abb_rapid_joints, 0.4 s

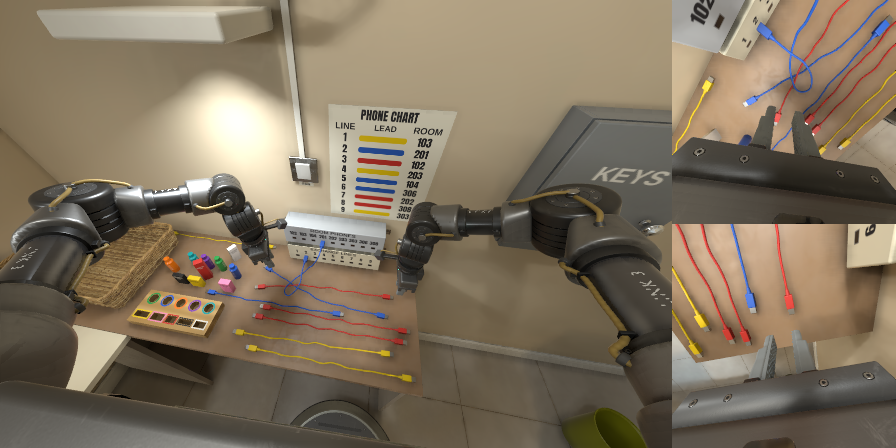R joints 84 17 -116 90 -63 -5 75, 510 -150 914, 0 0 -100, 100 -3 0, 22. L joints 79 42 -95 98 -70 -11 75, 528 276 964, 10 -11 -99, -93 -37 -5, 24. Torso joints 874. Base. Camera 131 10 1571, 69 9 -72, 12 -99 0
T_ROB_R: MoveAbsJ [84.5,16.6,-116.0,89.8,-62.7,-5.2,74.9], vmax, fine, tool0;
T_ROB_R: g_MoveTo 22.4;
T_ROB_L: MoveAbsJ [78.8,42.0,-95.4,98.1,-69.9,-10.9,75.5], vmax, fine, tool0;
T_ROB_L: g_MoveTo 23.7;
Set_torso [873.6];
Set_base [0.0,0.0,0.0];

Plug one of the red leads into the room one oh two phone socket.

T_ROB_R: MoveAbsJ [80.9,14.6,-117.6,82.2,-59.5,-5.0,70.2], vmax, fine, tool0;
T_ROB_L: MoveAbsJ [85.8,33.7,-113.4,91.4,-72.9,-7.5,71.9], vmax, fine, tool0;
Set_torso [874.5];
